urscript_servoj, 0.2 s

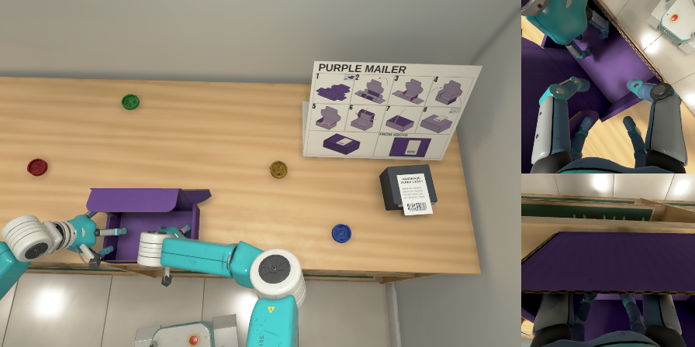R joints 60 31 -83 88 52 -70 39, 469 -128 840, 24 -3 -97, 77 61 17, 43, tips 0 -28 123, 29 0 123, 0 28 123, -28 0 123. L joints 45 14 -39 85 47 -83 44, 496 16 942, 18 -39 -90, -97 10 -24, 72, tips 0 43 123, 42 0 123, 0 -43 123, -42 0 123. Torso joints 551. Base. Camera 275 -328 1845, 33 -5 -94, -14 -99 1
servoj([1.0486, 0.5476, -1.4417, 1.5408, 0.9032, -1.2242, 0.6768]) # right
rq_move(168) # right
set_thumb([0.000, -0.028, 0.123]) # right
set_index([0.029, 0.000, 0.123]) # right
set_middle([0.000, 0.028, 0.123]) # right
set_ring([-0.028, 0.000, 0.123]) # right
servoj([0.7851, 0.2503, -0.6767, 1.4905, 0.8135, -1.4462, 0.7728]) # left
rq_move(110) # left
set_thumb([0.000, 0.043, 0.123]) # left
set_index([0.042, 0.000, 0.123]) # left
set_middle([0.000, -0.043, 0.123]) # left
set_ring([-0.042, 0.000, 0.123]) # left
set_torso([0.551])
set_base([0.000, 0.000, 0.0000])

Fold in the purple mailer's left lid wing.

servoj([1.0358, 0.5388, -1.4532, 1.5255, 0.8889, -1.2131, 0.6809]) # right
rq_move(158) # right
set_thumb([0.000, -0.034, 0.125]) # right
set_index([0.035, 0.000, 0.125]) # right
set_ring([-0.029, 0.000, 0.123]) # right
servoj([0.8068, 0.2128, -0.6877, 1.4596, 0.8046, -1.4405, 0.7807]) # left
rq_move(114) # left
set_middle([0.000, -0.040, 0.123]) # left
set_ring([-0.043, 0.000, 0.123]) # left
